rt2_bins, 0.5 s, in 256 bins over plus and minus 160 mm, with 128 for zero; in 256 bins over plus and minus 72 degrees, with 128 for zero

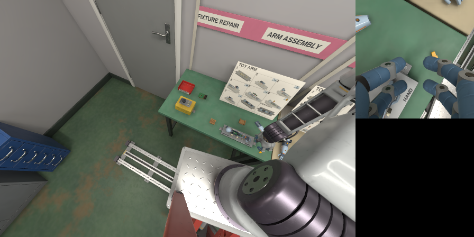R 434 -246 823, 10 -30 -95, -93 -36 1, 23, tips 18 -19 147, 18 19 147, -18 19 147, -18 -19 147. Base. Camera 101 208 1573, 42 13 -90, 29 -96 0

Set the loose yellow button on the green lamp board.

0 114 89 107 152 138 156 209 128 128 128 128 128 128 128 128 128 128 128 128 128 128 128
